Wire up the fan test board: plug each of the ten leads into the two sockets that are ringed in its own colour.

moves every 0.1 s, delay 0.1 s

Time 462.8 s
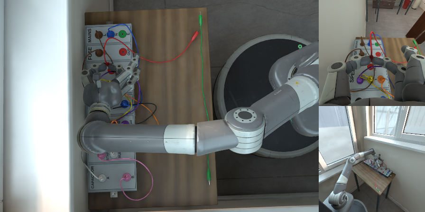C583 R457813319504556583600498496004t500485659i530590678m500512661r470590678e553774265

R500508499498500502500
R500514499497500503500
R501517500497500503500t500510493i500501499r500501499
R501519500497500502500t500510494m500484491
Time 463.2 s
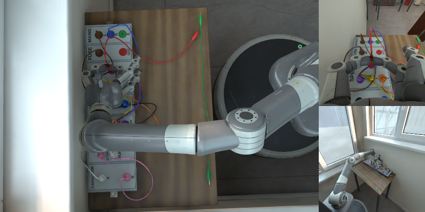C583 R457817319503558581600501496004t500485659i530593677m500512661r470593677e553773265

R500517500
R500513500
R500509500
R500504500
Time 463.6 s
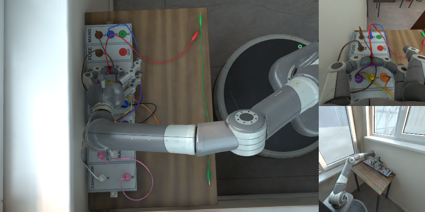C583 R457824319502560580600502496003t500485659i530594676m500512661r470594676e554773264

hold
hold
hold
R500500500
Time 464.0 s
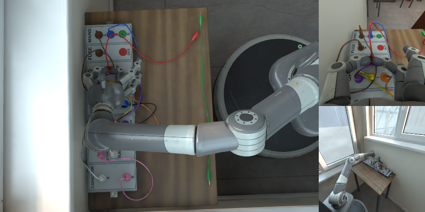C583 R457825319502560580600502496003t500485659i530594676m500512661r470594676e554774264

hold
R500501500
R500503500
R500504500
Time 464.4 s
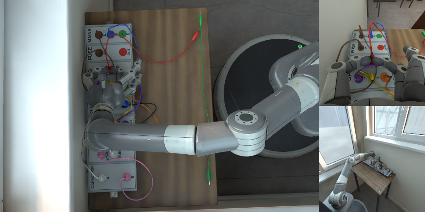C583 R457825319502560580600502496003t500485659i530594676m500512661r470594676e554774264

R500503500
R500503500
R500503500
R500503500
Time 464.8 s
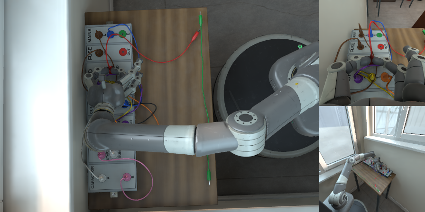C583 R457827319502560580600502496003t500485659i530594676m500512661r470594676e554774263

R500503500
R500504500
R500504500t500512493m500482489
R500504500t500514491m500479486
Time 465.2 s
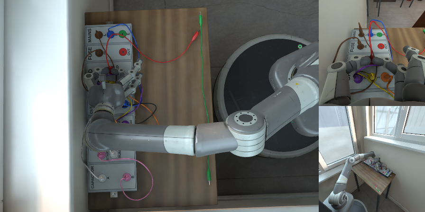C583 R457827319502560580600502496003t500485659i530594676m500512661r470594676e554774263

R500504500t500516490m500476484
Rt500517489m500474482
Rt500519487m500471479
Rt500520486m500470478
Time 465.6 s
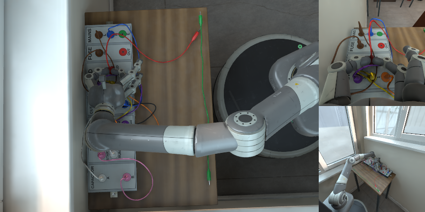C583 R457828319502560580600502496003t500485659i530594676m500512661r470594676e554775263

hold
Rr500501500
Rt500516489i500507497m500477483r500507497
Rt500506495i500517491m500491493r500517491
Rt500498498i500522487m500503498r500522487
Rt500497498m500505499r500518489
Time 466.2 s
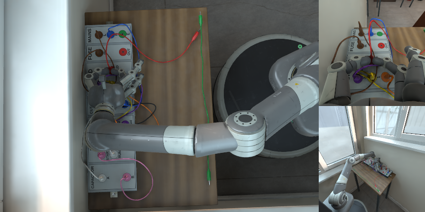C583 R457828319502560580600502496003t500485659i530601673m500511661r470601673e554775263

Rt500496499i500515489m500506500r500515489
Ri500511492r500509492
Rt500499501m500502501
Rr500504496
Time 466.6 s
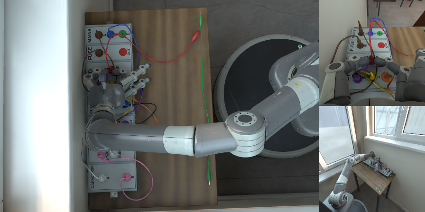C583 R457829319502560580600502496012t500481657i530622659m500517660r470622660e553775263

R500498502496498496500m500499500r500503497
R501496505492496491500i500502498r500503497
R501495507490495488500r500503497
R500496506489495489500r500503497
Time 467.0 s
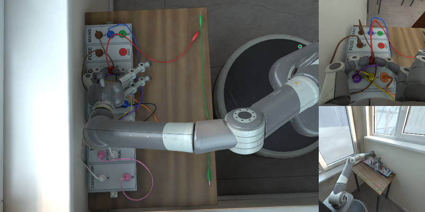C583 R457828320504564577600495499012t500481658i530623659m500517660r470620661e553773266

R500498504493497493500r500503497
Rr500503497
R500500499r500503497
Rr500504497
